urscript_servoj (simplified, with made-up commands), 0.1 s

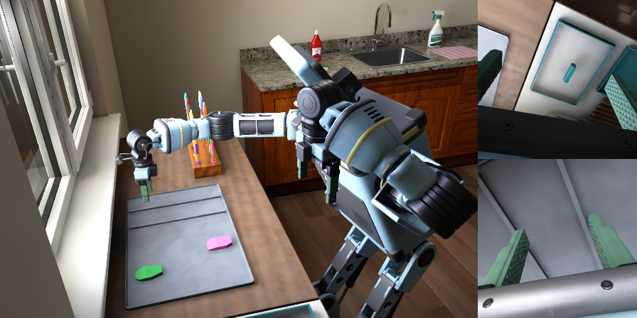R joints 113 36 -81 48 -97 93 31, 658 -399 91, 2 -1 -100, -34 -94 0, 64. L joints 156 49 -82 108 -50 115 -110, 353 238 385, 0 0 -100, 0 100 0, 110. Torso joints 415. Base. Camera 810 948 903, -32 -83 -47, -92 38 -6
right: servoj([1.9795, 0.6349, -1.4121, 0.8316, -1.6988, 1.6269, 0.5398])
right: rq_move(107)
left: servoj([2.7267, 0.8596, -1.4361, 1.8922, -0.8660, 2.0104, -1.9122])
left: rq_move(0)
set_torso([0.415])
set_base([0.000, 0.000, 0.0000])

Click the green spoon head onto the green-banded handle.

right: servoj([1.9802, 0.6345, -1.4124, 0.8325, -1.6988, 1.6267, 0.5410])
left: servoj([2.7259, 0.8624, -1.4360, 1.8926, -0.8668, 2.0111, -1.9143])
set_base([0.000, 0.001, 0.0005])
